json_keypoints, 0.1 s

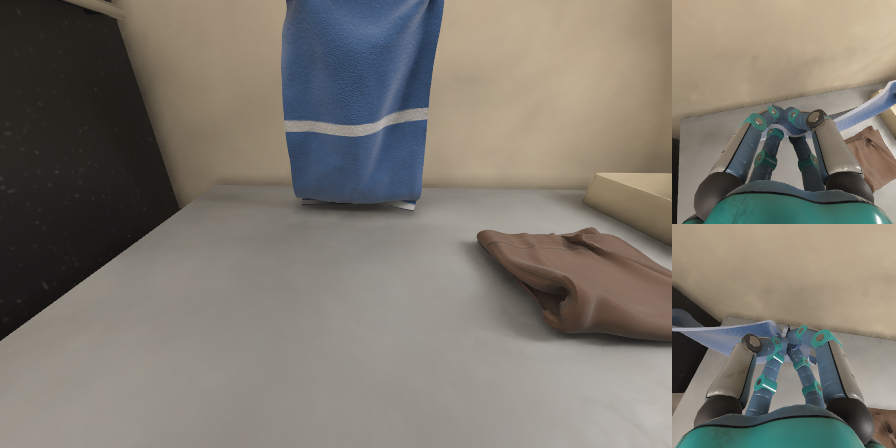R 645 -138 1213, 81 27 -52, -24 -66 -71, 5, tips 0 -4 120, 13 0 122, 0 14 124, -4 0 127. L 658 77 1213, 77 -38 -52, 15 -68 72, 1, tips 0 10 124, 8 0 126, 0 -5 127, -7 0 124. Base. Head 0 29. Camera 168 0 1069, 88 0 -48, 0 -100 0
{"right": {"points": [548.5, -170.2, 1275.6, 648.4, -129.6, 1221.6, 642.5, -145.9, 1204.1], "thumb": [0.0, -4.0, 120.3], "index": [13.4, 0.0, 121.8], "middle": [0.0, 13.9, 124.1], "ring": [-4.3, 0.0, 127.0]}, "left": {"points": [565.7, 123.3, 1275.0, 659.2, 70.1, 1220.8, 656.1, 84.4, 1205.6], "thumb": [0.0, 9.5, 124.3], "index": [8.3, 0.0, 125.8], "middle": [0.0, -4.9, 127.2], "ring": [-6.9, 0.0, 124.1]}, "base": [0.0, 0.0, 0.000], "head": [0.000, 0.500]}

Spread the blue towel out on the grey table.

{"right": {"points": [533.8, -169.2, 1265.2, 631.1, -130.1, 1206.0, 625.8, -143.4, 1191.9], "thumb": [0.0, 14.7, 106.4], "index": [-16.9, 0.0, 99.0], "middle": [0.0, -23.5, 94.4], "ring": [37.5, 0.0, 90.0]}, "left": {"points": [551.5, 123.8, 1265.4, 642.3, 71.5, 1206.2, 638.8, 85.1, 1192.1], "thumb": [0.0, -18.4, 103.4], "index": [-29.6, 0.0, 90.2], "middle": [0.0, 38.0, 90.5], "ring": [29.8, 0.0, 91.0]}, "base": [0.1, 0.0, 0.000]}
